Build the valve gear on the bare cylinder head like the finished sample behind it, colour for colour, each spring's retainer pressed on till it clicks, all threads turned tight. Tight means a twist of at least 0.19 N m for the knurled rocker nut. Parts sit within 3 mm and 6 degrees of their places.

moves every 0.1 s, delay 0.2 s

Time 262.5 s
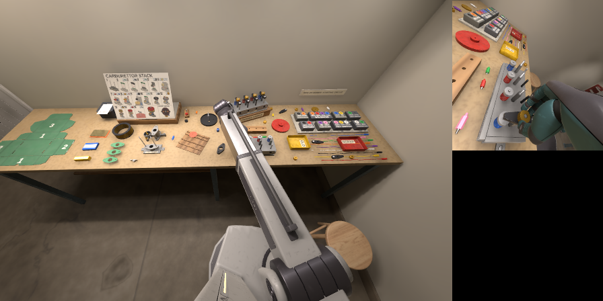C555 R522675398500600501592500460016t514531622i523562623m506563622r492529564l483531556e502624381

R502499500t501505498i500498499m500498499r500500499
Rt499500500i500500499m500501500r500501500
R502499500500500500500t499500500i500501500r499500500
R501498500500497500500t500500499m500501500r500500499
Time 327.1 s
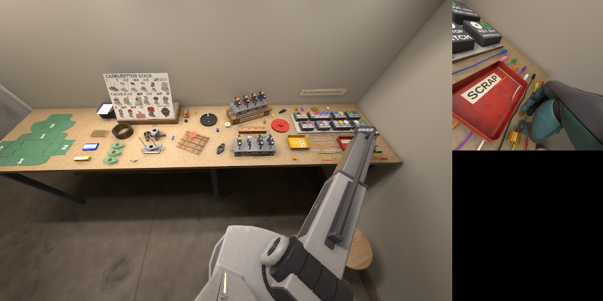C555 R709697386500600500600500502015t515533622i523563623m506563623r491532578l482532570e665643364

R499504500
R497502500
R495500499
R494500499
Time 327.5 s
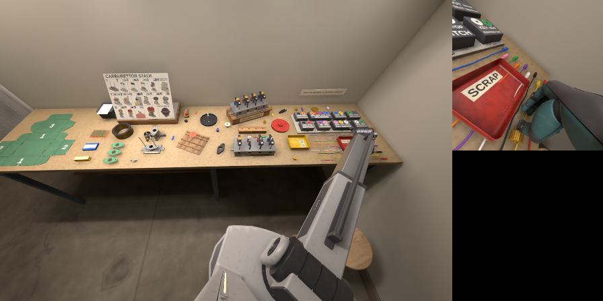C555 R709699386500600500600500502015t515533622i523563623m506563623r491532578l482532570e664645364

R495500499
R495500499
R495500500
R495500500
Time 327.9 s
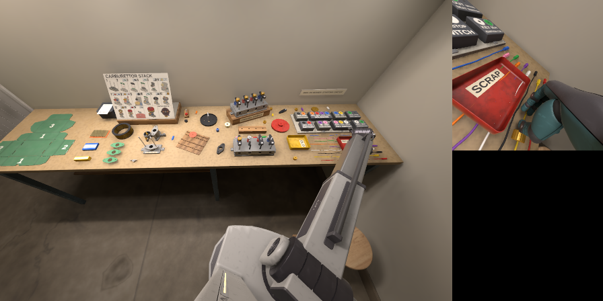C555 R707699386500600500600500502015t515533622i523563623m506563623r491532578l482532570e662645363

R497499500
R501497500
R504496501
R503495501
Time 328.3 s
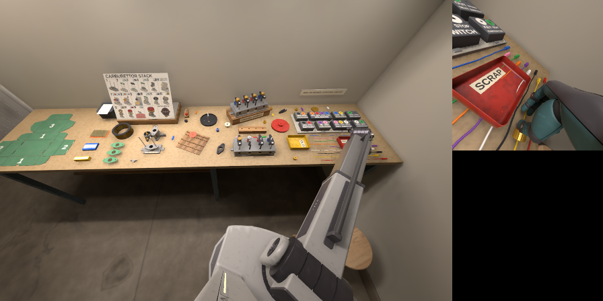C555 R705699385500600500600500502015t515533622i523563623m506563623r491532578l482532570e661645363

R502495500
R501495500
R500494500
R500494500
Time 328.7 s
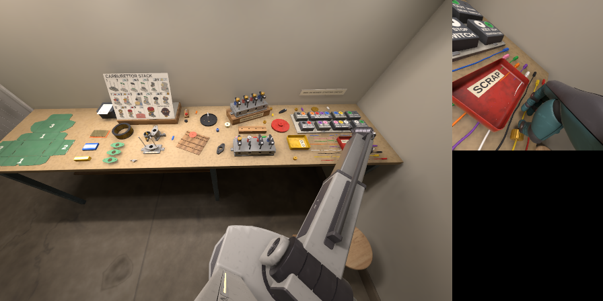C555 R706697386500600500600500502015t515533622i523563623m506563623r491532578l482532570e662643363

R500494501
R500494501
R500495500
R500497500
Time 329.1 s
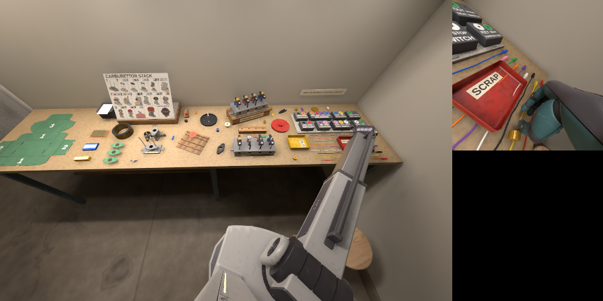C555 R706694386500600500600500502015t515533622i523563623m506563623r491532578l482532570e662641363

hold
hold
hold
hold
hold
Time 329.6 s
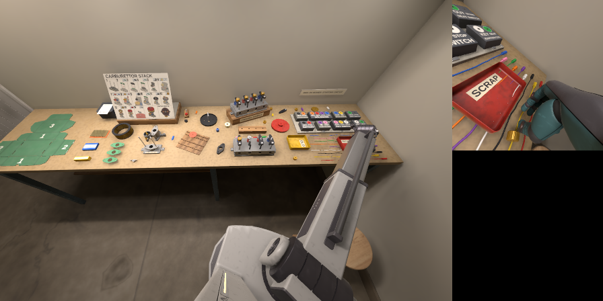C555 R706693386500600500600500502015t515533622i523563623m506563623r491532578l482532570e662640363

hold
R494500498500494500500t500497499i500502500m500502500
R487500497500489500500t500494499i500506500m500506500
R485500496500487500500t501491500i500509500m500509500
R485500497500487500500t501489500i500510500m500510500
R485501497500487500500t500491500i500509500m500508500
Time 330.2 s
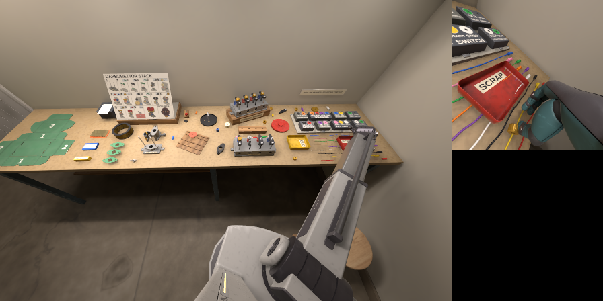C555 R702693385500600500599500513023t515529621i523567623m506567623r491532578l482532570e659640360

R486501497500488500500t500494500m500505500
R492500498500493500500
hold
hold
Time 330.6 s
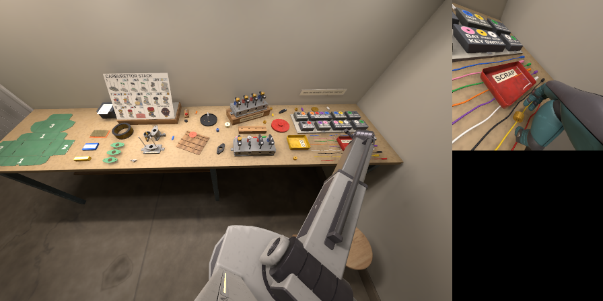C555 R696693383500600500595500531043t515519622i523577623m506576623r491532578l482532570e654640354

R500500500
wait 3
R500501501
R500504501
R500506501
R500506500
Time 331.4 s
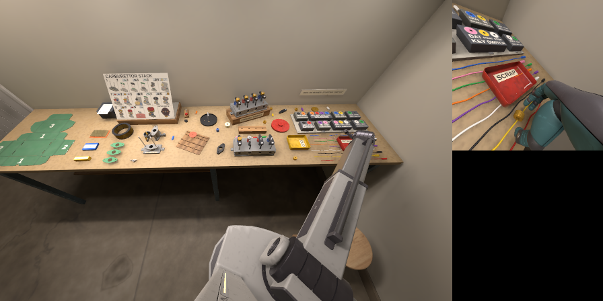C555 R696693383500600500595500531044t515518622i523577623m506577623r491532578l482532570e654640353

R500506500
R500506500
R500505500
R500505500
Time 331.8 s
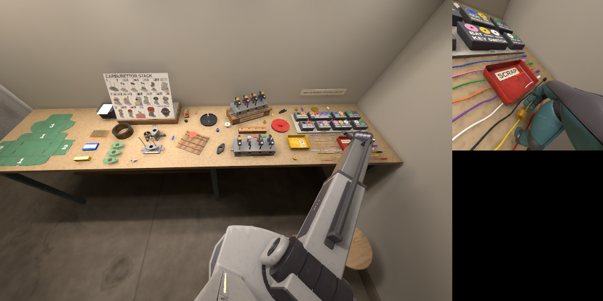C555 R696696383500600500595500531044t515518622i523577623m506577623r491532578l482532570e654642353

R500505501
R500506501
R500506500
R499503500
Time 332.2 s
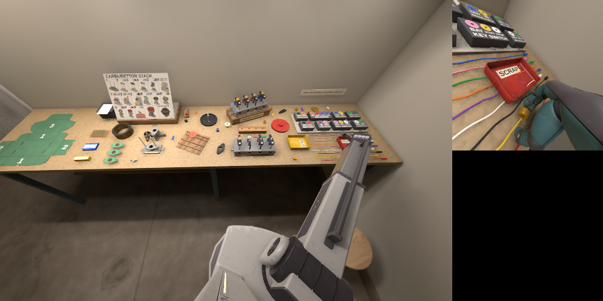C555 R696698383500600500595500531044t515518622i523577623m506577623r491532578l482532570e654645353

R497501499
R496499499
R495498499
R495497499
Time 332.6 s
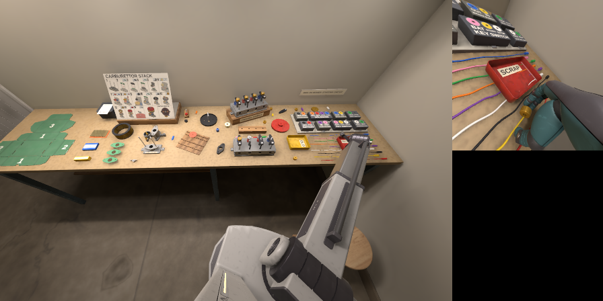C555 R695700383500600500595500531044t515518622i523577623m506577623r491532578l482532570e653646353

R496498499
R496498499
R496498498
R495499498
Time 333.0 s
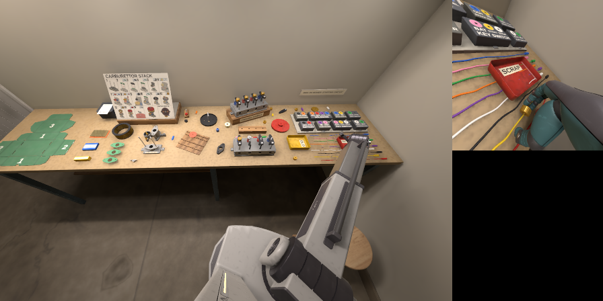C555 R694699383500600500595500531044t515518622i523577623m506577623r491532578l482532570e651645353

R495499499
R498498500
R502496501
R503495501
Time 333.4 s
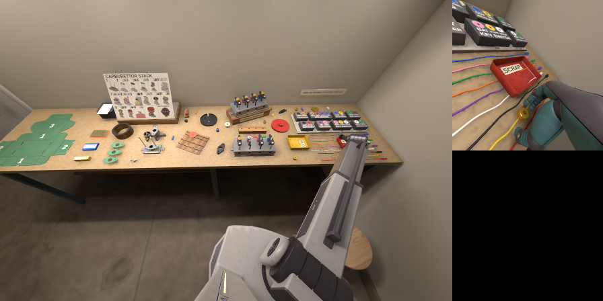C555 R691698382500600500595500531044t515518622i523577623m506577623r491532578l482532570e649644352

R503495501
R504496502
R503497502
hold
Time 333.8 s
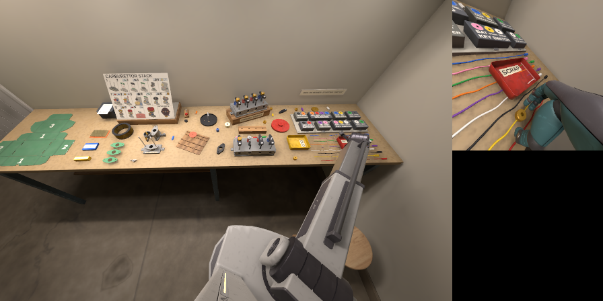C555 R692696382500600500595500531044t515518622i523577623m506577623r491532578l482532570e650643352

R500499500
hold
hold
hold
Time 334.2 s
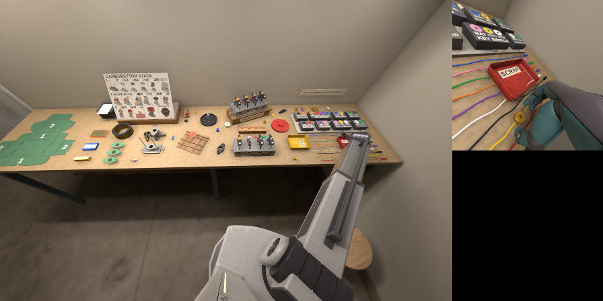C555 R693695382500600500595500531044t515518622i523577623m506577623r491532578l482532570e651642352

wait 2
R502501497t500501500i500499500
R504502494500501500500
hold
R501500499
hold
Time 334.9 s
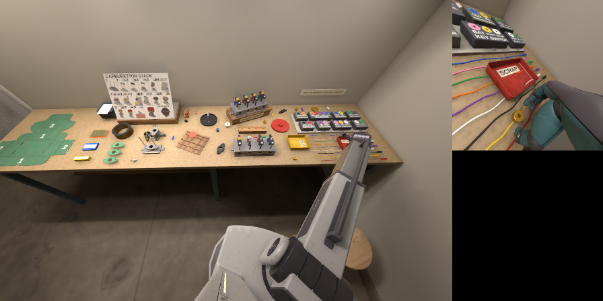C555 R693696381500600500595500531043t515518622i523577623m506577623r491532578l482532570e651642351

hold
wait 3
R500502504500501500500t500503500i500497500m500497500
R500505506t500504500i500496500m500495500
R500509506t500504500m500495500
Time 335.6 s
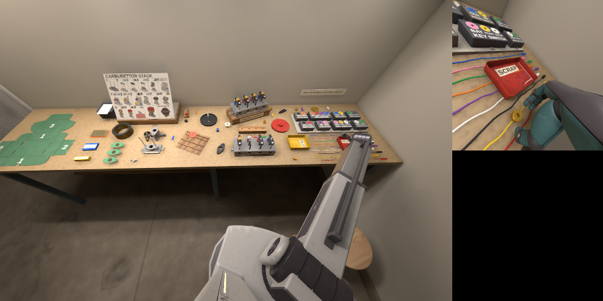C555 R694696381500600500595500531043t515519622i523577623m506577623r491532578l482532570e651642351

R500511504t500504500i500497500m500495500
R500510502t500503500i500497500m500495500
R500507501t500503500m500495500
Rt500504500i500498500m500495500
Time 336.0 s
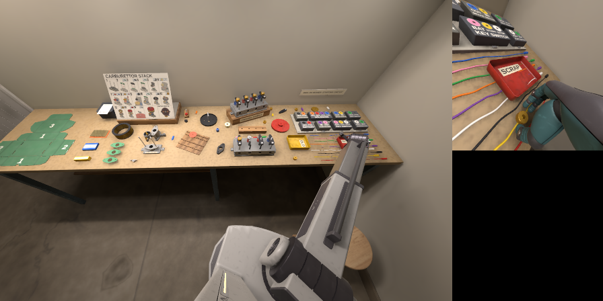C555 R694700383500600500595500530032t515524622i523572623m506570623r491532578l482532570e652645353

Rt500504500i501498500m500495500
Rt500504500i501498500m500495500
Rt500504500i500498500m500495500
Rt500499500i500497500m500500499
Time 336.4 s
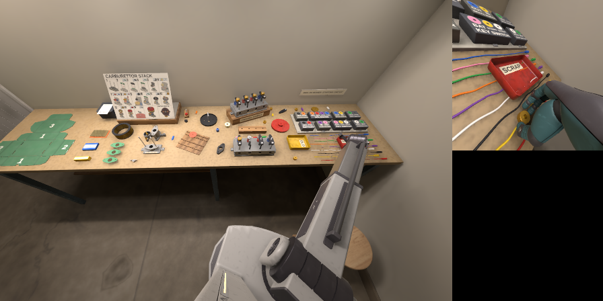C555 R694701383500600500595500530024t515528622i524569623m506564623r491532578l482532570e652647353

Rm500501500
Ri500497501
Ri500497500
Ri500496500
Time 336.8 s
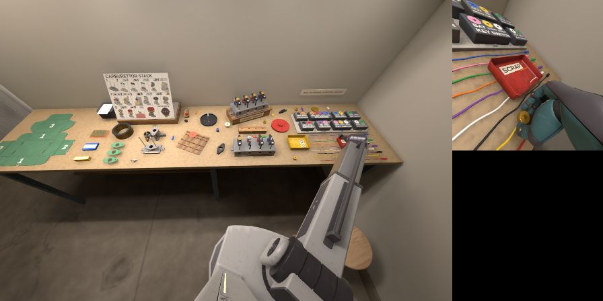C555 R694701383500600500595500530023t515527622i524566623m506564623r491532578l482532570e652647353

Ri500495499
hold
Ri500499500
Rt500506499i499500500m500496499r500499499
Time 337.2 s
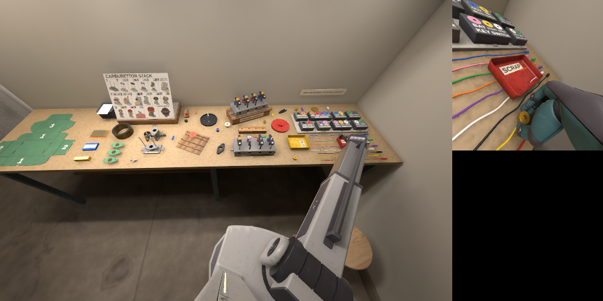C555 R694701383500600500595500530021t515527622i524562623m506564623r491532578l482532570e652647353

Rt500509498i499499500m500495498r500499496l501499497
Rt500508498
Rt501508498i499496499r500499496l502499496
Rt501508498i499495499m500495498r500499496l502500496
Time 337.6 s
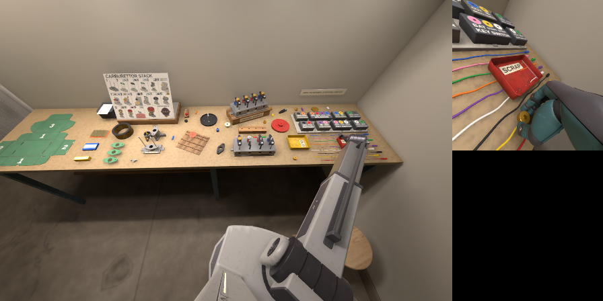C555 R694701383500600500595500530019t515528622i524562623m506563623r491531577l482532569e652647353

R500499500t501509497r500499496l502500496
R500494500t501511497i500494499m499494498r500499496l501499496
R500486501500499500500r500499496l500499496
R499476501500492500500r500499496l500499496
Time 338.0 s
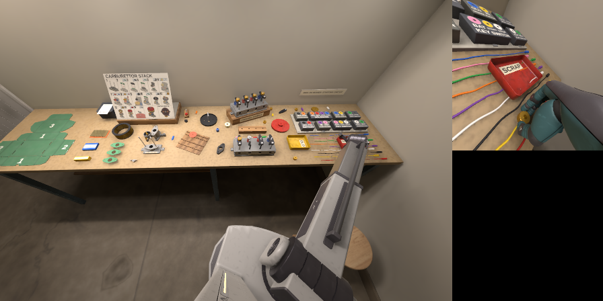C555 R694701383500600500595500530018t515529622i523562623m507563623r492530572l484531563e651647353

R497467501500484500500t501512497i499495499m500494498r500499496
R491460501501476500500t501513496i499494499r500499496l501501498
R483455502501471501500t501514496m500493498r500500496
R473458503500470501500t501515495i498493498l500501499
